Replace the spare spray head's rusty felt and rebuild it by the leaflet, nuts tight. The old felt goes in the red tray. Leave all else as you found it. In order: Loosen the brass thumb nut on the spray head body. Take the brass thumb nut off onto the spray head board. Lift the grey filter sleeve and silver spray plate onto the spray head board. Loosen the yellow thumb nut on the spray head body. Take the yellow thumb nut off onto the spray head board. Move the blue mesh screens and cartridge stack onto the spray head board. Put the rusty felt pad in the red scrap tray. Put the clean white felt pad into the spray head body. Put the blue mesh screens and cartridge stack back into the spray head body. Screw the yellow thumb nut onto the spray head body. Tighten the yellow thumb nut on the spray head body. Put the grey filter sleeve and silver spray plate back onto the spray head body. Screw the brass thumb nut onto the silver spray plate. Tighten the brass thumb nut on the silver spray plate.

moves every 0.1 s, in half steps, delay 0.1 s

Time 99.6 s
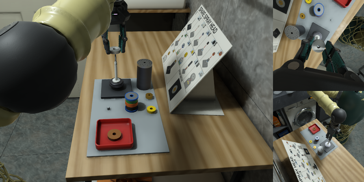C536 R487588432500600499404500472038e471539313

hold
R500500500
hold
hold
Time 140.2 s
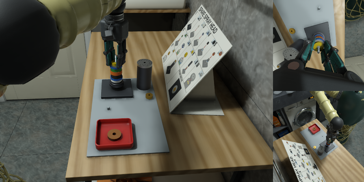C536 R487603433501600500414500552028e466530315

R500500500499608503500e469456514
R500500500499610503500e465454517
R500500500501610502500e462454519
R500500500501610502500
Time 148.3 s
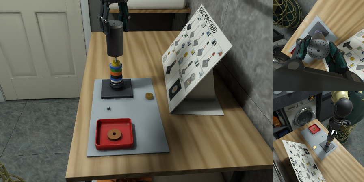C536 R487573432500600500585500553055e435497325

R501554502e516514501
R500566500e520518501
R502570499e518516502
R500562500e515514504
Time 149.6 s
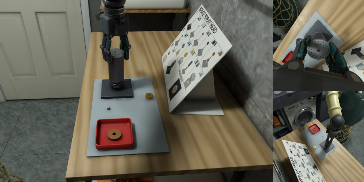C536 R488598432500600500585500553055e441503327

R498524501
R498518501
R500510500
R500502500
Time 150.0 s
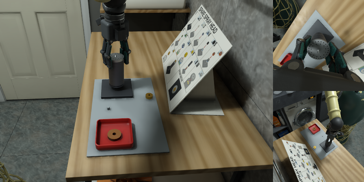C536 R488603433500600500585500553055e442504328

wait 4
R500500500
hold
hold
R500502500500500500515
hold
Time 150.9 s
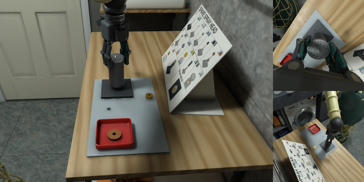C536 R488603433500600500585500553055e442504329

hold
hold
R497482499500492500500
R497452499500480500500e502498482
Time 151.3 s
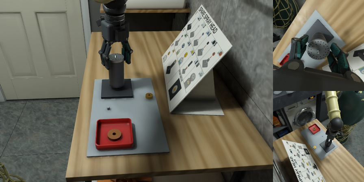C536 R488603433500600500585500553070e442504329

R511434495500454500500e516508470
R534436486500422500500e536528461
R557458477500404500500e554546458
R573482471500400500500e560558461
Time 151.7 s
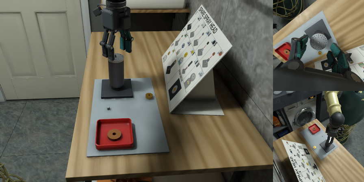C536 R490591431500600500561500579070e445506323

R579500470502402499500e560564468
R580514471501404497500e558568472
R575528472501404497500e554568477
R562548477499404498500e550568480
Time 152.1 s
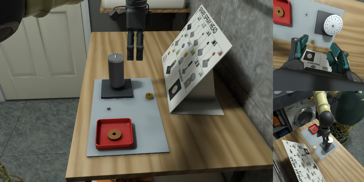C536 R507590425500600500490500600070e458520315

R548568481499402498500e547572484
R532582490501398497500e545574484
R519590492501396497500e540572484
R508586497501404497500e535566488
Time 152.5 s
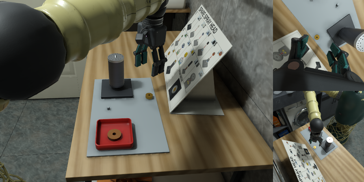C536 R518604421500600500425500567070e469535311

R500574500500418500500e528558491
R498560501500442500500e518544495
R500546500500468500500e512528499
R500524500e506514498
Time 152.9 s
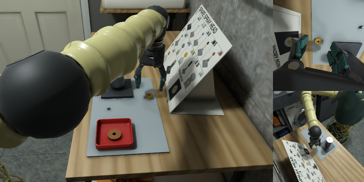C536 R518620421500600500401500511070e475548309

hold
R498498501501500497500
hold
R500498500500500500500
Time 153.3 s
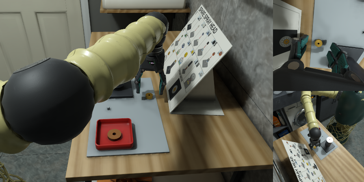C536 R518623421500600500400500506070e476550309

hold
R500504500500500500470
R500518500
R500532500
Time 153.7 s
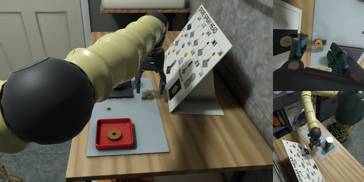C536 R519624421500600500400500506068e476550309

R500534500
R500528500e507518500
R500516500
hold
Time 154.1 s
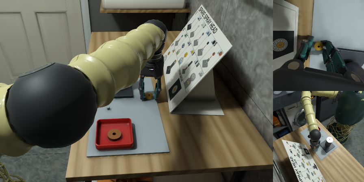C536 R519630421500600500400500506040e477553309

hold
hold
hold
R500500500500500500482
hold
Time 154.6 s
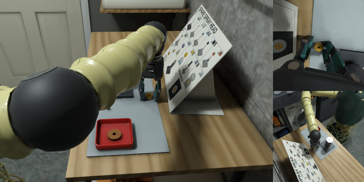C536 R519631421500600500400500506040e477553309

hold
hold
R498500501500500500495
hold
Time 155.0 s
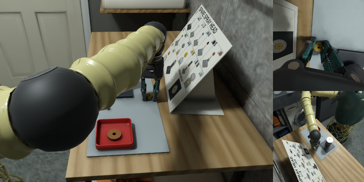C536 R519631421500600500400500506025e477553309

hold
hold
R500476500
R500450500500496500500
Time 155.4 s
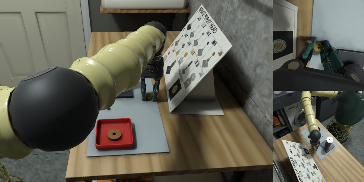C536 R519631421500600500400500506024e477553309

R499428498500474500500e492480496
R497422499500448500500e495486496
R500420500500424500500e496488498
R498422501500406500500e497492499
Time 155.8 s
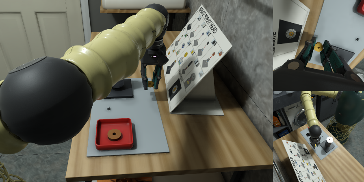C536 R519615421500600500402500478024e476549308

R492424503499400498500e497496499
R486424505499398498500e498496504
R475428510500396500500e496492508
R463434516500394500500e497492509
